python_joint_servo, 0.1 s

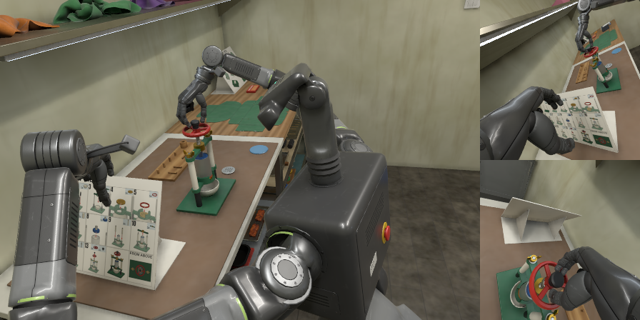R joints 122 41 -86 63 116 -84 -29, 594 -235 322, -1 -1 -100, 55 83 -1, 34, tips 15 22 124, 24 71 125, 7 71 125, -10 41 64, -22 40 57. L joints 127 69 -72 109 111 -73 7, 440 235 385, 22 -20 -96, -71 64 -30, 66, tips 15 -6 124, 24 -87 125, 7 -88 125, -10 -41 66, -21 -39 60. Torso joints 189. Base. Camera -140 557 736, 51 -72 -48, -84 -53 -10
right.servo_j([2.137, 0.713, -1.499, 1.093, 2.028, -1.463, -0.507])
right.gripper.move(0.034)
right.move_thumb(0.015, 0.022, 0.124)
right.move_index(0.024, 0.071, 0.125)
right.move_middle(0.007, 0.071, 0.125)
right.move_ring(-0.010, 0.041, 0.064)
right.move_little(-0.022, 0.040, 0.057)
left.servo_j([2.214, 1.208, -1.252, 1.895, 1.937, -1.281, 0.127])
left.gripper.move(0.066)
left.move_thumb(0.015, -0.006, 0.124)
left.move_index(0.024, -0.087, 0.125)
left.move_middle(0.007, -0.088, 0.125)
left.move_ring(-0.010, -0.041, 0.066)
left.move_little(-0.021, -0.039, 0.060)
torso.move(0.189)
base.move(0.000, 0.000, 0.000)

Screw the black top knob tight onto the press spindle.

right.servo_j([2.086, 0.588, -1.419, 0.823, 2.123, -1.683, -0.919])
right.gripper.move(0.026)
right.move_thumb(0.015, 0.026, 0.124)
right.move_index(0.024, 0.067, 0.125)
right.move_middle(0.007, 0.066, 0.125)
right.move_ring(-0.009, 0.040, 0.066)
right.move_little(-0.021, 0.039, 0.059)
left.servo_j([2.215, 1.208, -1.252, 1.896, 1.937, -1.281, 0.128])
